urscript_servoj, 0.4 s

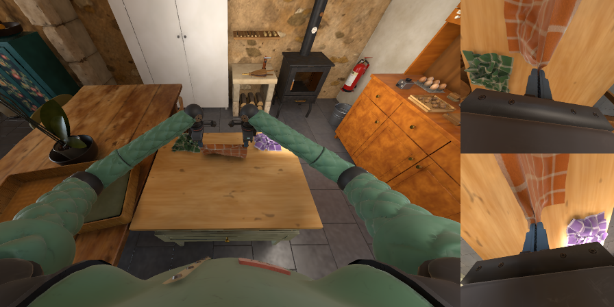R joints 46 29 -56 102 53 -103 -34, 743 -88 960, 1 0 -100, 100 0 1, 2. L joints 44 36 -54 104 55 -101 -38, 743 164 960, 1 -1 -100, -100 0 -1, 2. Torso joints 854. Base. Head 0 50. Camera 143 0 1608, 64 0 -77, 0 -100 0
servoj([0.7970, 0.5099, -0.9784, 1.7743, 0.9253, -1.8019, -0.5921]) # right
rq_move(251) # right
servoj([0.7704, 0.6251, -0.9374, 1.8065, 0.9650, -1.7658, -0.6580]) # left
rq_move(250) # left
set_torso([0.854])
set_base([0.000, 0.000, 0.0000])
set_head([-0.0015, 0.8715])

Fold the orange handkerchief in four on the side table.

servoj([0.9125, 0.5555, -1.1128, 1.9034, 1.0573, -1.7950, -0.4088]) # right
rq_move(254) # right
servoj([0.7961, 0.7467, -0.9503, 1.9600, 1.0650, -1.7852, -0.5894]) # left
rq_move(251) # left
set_torso([0.856])
set_base([0.000, 0.000, -0.0001])
